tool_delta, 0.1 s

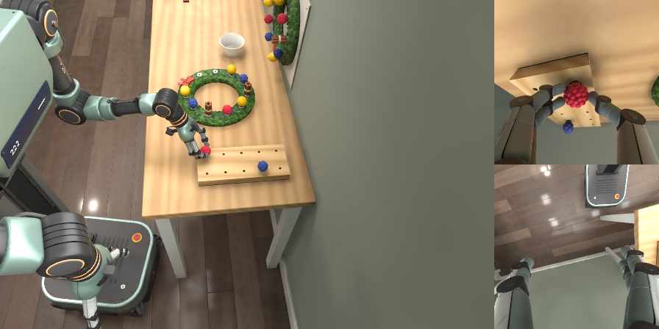R -230 706 177, 0 100 0, 8 0 100, 126, tips 0 -75 146, 12 74 147, -12 74 147. L -91 981 734, 48 87 -9, 18 0 98, 33, tips 0 25 146, 12 -24 147, -12 -25 147. Base. Camera 1048, 5 82 57, 100 -6 0

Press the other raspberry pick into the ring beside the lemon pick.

R500500500500500500500 L498500497500500500484t500494498i500505499m500504498 B500500500
